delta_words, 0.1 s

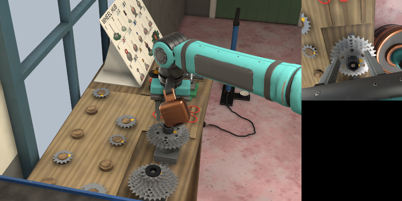R 56 774 1032, 0 100 0, 100 0 -9, 57. Base. Camera 896, 0 57 82, 100 0 0

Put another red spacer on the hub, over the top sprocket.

R right 6 down 12 away 35 cw 11 close 8
